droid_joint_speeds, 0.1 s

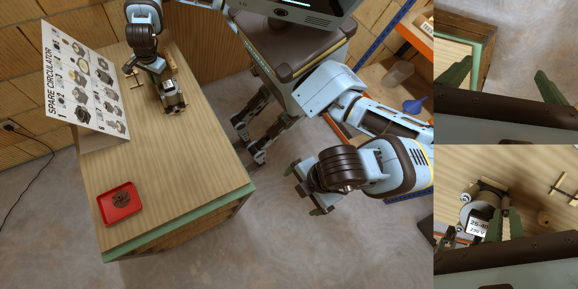R joints 131 32 -93 96 -78 94 29, 515 -146 146, 0 -1 -100, 57 -82 1, 13. L joints 60 114 -12 120 119 -98 23, 307 463 232, 0 0 -100, 0 100 0, 110. Torso joints 404. Base. Camera 589 470 838, -21 -36 -91, -89 46 3

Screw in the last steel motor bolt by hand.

[-0.14, 0.05, 0.18, 0.03, -0.09, 0.13, -2.18, 0.88, 0.01, 0.00, -0.01, 0.00, 0.00, 0.00, 0.00, 0.00, 0.000, 0.000, 0.000, 0.00]
